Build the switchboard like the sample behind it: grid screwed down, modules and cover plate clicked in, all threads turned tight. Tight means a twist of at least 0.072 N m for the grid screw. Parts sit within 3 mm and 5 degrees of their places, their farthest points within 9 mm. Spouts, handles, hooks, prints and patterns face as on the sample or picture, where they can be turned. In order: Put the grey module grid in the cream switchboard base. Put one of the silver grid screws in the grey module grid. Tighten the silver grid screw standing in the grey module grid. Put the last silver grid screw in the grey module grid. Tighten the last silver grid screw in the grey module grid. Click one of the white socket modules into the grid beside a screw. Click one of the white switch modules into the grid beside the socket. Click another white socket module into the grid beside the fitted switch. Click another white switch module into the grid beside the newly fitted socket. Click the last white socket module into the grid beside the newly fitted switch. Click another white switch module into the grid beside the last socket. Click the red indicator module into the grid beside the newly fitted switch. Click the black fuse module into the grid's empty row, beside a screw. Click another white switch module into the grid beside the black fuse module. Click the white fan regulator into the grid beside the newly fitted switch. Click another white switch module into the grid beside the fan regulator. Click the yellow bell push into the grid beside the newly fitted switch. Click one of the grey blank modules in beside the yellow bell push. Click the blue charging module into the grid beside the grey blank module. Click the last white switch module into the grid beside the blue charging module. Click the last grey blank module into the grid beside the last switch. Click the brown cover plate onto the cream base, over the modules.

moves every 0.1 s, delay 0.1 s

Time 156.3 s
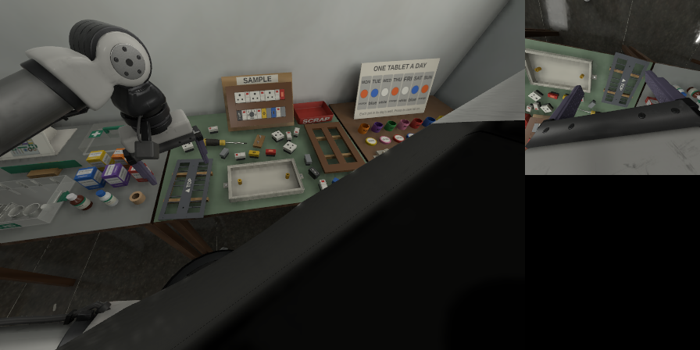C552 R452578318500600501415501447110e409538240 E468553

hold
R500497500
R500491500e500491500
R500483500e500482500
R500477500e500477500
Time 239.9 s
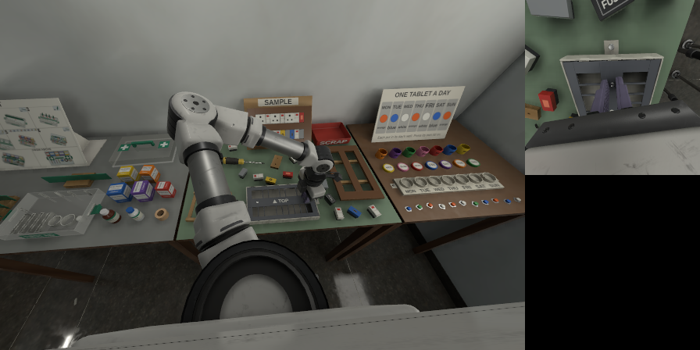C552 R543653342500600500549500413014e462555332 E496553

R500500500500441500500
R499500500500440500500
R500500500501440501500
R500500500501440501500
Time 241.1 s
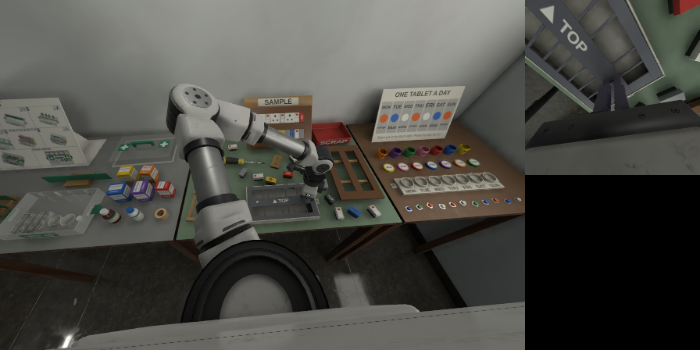C552 R543653342500600500530500595008e464551332 E496553

R501500500499537500500
R501500500499552500500
R501500500499559499500
R501500500499561499500
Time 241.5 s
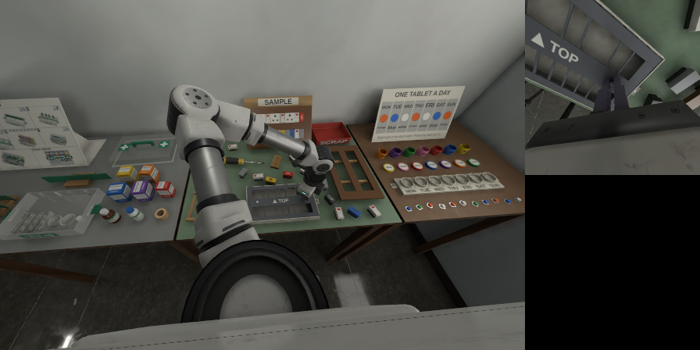C552 R543653342499600500569501572008e464552332 E496553

R501500500500561499500
R501500501500561499500
R501500501499561499500
R501500501499561499500
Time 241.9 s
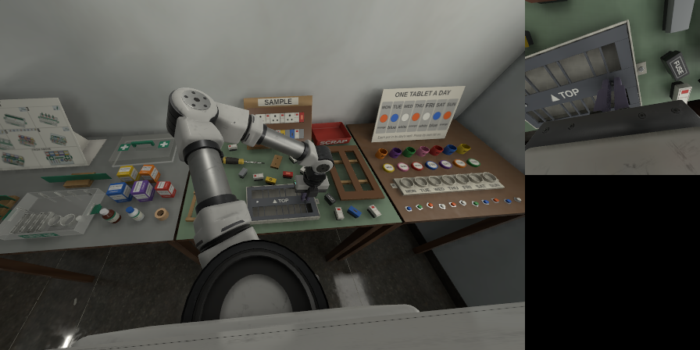C552 R542653342500600500600500492008e463553332 E496553

R501500501500561499500
R502500500500561499500
R502500500499561499500
R502500500499561499500
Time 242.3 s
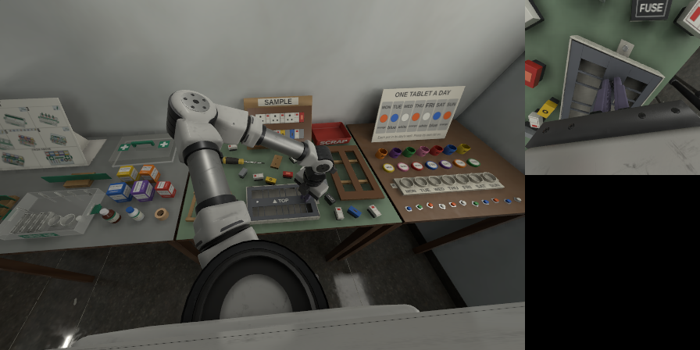C552 R542653342499600500547501412008e462554332 E496553

R502500500499561499500
R502500500499562499500
R502500500499562499500
R502500500499561499500
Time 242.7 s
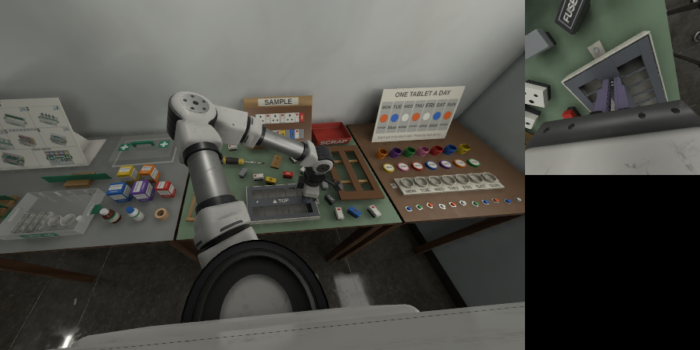C552 R542653342499600500460500408008e462555332 E496553

R502500500499561499500
R502500500499561499500
R502500500499561499500
R502500500499561499500
